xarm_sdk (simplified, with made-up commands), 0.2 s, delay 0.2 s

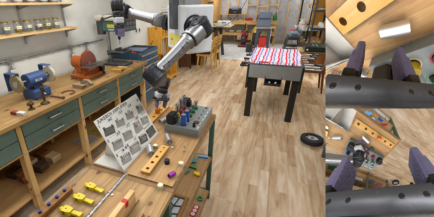R 415 -170 627, 0 0 -100, 0 -100 0, 94. L 214 12 149, 16 -5 -99, -99 -4 -15, 48. Base. Camera 735 1448 808, -32 -86 -41, -93 36 -2
right.set_servo_cartesian([415.5, -170.3, 627.4, -180.0, 0.0, 0.0])
right.set_gripper_position(850)
left.set_servo_cartesian([214.0, 12.1, 148.6, -171.1, -3.2, -88.2])
left.set_gripper_position(436)
base.move(0.0, 0.0, 0.0)

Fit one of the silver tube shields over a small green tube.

right.set_servo_cartesian([415.4, -170.3, 627.1, -180.0, 0.0, 0.0])
left.set_servo_cartesian([209.9, 14.1, 112.7, -176.3, -4.2, -124.2])
base.move(-0.1, -0.1, 0.0)
